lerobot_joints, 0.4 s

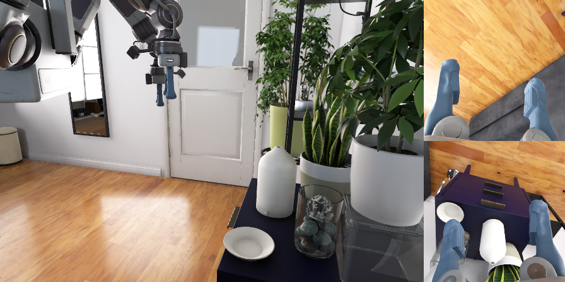R joints 155 2 33 111 22 -46 13, 355 -97 962, 0 0 -100, 0 100 0, 72. L joints 155 1 10 123 6 -33 5, 343 188 905, 0 0 -100, 0 -100 0, 72. Torso joints 400. Base. Camera 302 -777 1023, 23 94 -27, 97 -23 1
{"right_j1.pos": 154.8, "right_j2.pos": 2.4, "right_j3.pos": 32.8, "right_j4.pos": 111.0, "right_j5.pos": 22.4, "right_j6.pos": -46.2, "right_j7.pos": 13.0, "right_grip.pos": 100, "left_j1.pos": 155.1, "left_j2.pos": 1.2, "left_j3.pos": 9.5, "left_j4.pos": 122.7, "left_j5.pos": 6.0, "left_j6.pos": -32.7, "left_j7.pos": 4.9, "left_grip.pos": 100, "t1.pos": 400.3, "forward.pos": 0.0, "left.pos": 0.0, "turn_left.pos": 0.0}

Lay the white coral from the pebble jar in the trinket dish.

{"right_j1.pos": 154.4, "right_j2.pos": 2.3, "right_j3.pos": 32.8, "right_j4.pos": 111.2, "right_j5.pos": 22.3, "right_j6.pos": -45.7, "right_j7.pos": 13.1, "right_grip.pos": 100, "left_j1.pos": 154.6, "left_j2.pos": 1.2, "left_j3.pos": 9.5, "left_j4.pos": 122.8, "left_j5.pos": 6.0, "left_j6.pos": -32.1, "left_j7.pos": 4.9, "left_grip.pos": 100, "t1.pos": 390.0, "forward.pos": 0.2, "left.pos": 0.0, "turn_left.pos": 0.0}
